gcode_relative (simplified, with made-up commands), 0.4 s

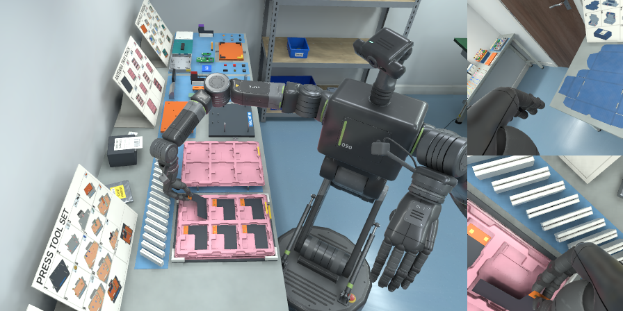R 417 -478 74, -42 59 -69, 39 -57 -72, 1, tips 15 38 124, 24 54 126, 6 55 125, -10 43 56, -22 42 51. L 607 165 487, 0 0 -100, -100 0 0, 96, tips 15 12 123, 21 -106 124, 4 -106 125, -13 -107 122, -28 -104 102. Base. Camera 1109 106 1095, -64 -37 -67, -53 85 4

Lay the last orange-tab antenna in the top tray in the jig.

T1 G91 G1 X10.3 Y-18.0 Z-11.8 A-9.4 B-7.3 C12.5 S11.8
T1 M100 (thumb) 0.0 -3.6 -0.1
T1 M100 (index) -0.1 4.8 -0.1
T1 M100 (middle) 0.1 4.6 0.0
T1 M100 (ring) 0.2 -2.6 7.8
T1 M100 (little) 0.5 -2.2 6.5
